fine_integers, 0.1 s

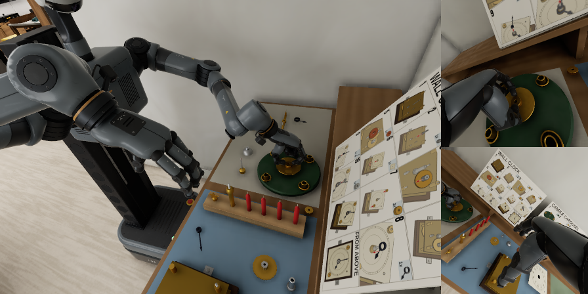R 513 -343 334, 0 0 -100, 100 0 0, 96, tips 17 -13 122, 29 106 124, 6 107 125, -18 107 121. L 710 -9 41, 5 -14 -99, -93 -36 0, 8, tips 17 -28 108, 25 -61 110, 6 -45 63, -13 -42 57. Base. Camera 733 -572 629, -31 68 -66, 94 30 -14
51255,-34311,33354,-22220,-22179,-7,9600,1682,-1268,12194,2905,10594,12350,560,10698,12462,-1797,10677,12109,71008,-867,4127,25129,-17223,1931,839,1679,-2829,10777,2522,-6121,10968,560,-4516,6320,-1346,-4187,5690,0,0,0

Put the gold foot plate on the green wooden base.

51206,-34294,33384,-22219,-22185,-6,9600,1682,-1267,12195,2905,10594,12350,560,10697,12462,-1797,10676,12109,71023,-878,3808,25130,-17220,1938,0,1786,-3392,10527,2477,-5495,10641,560,-4518,6311,-1330,-4151,5718,0,0,0
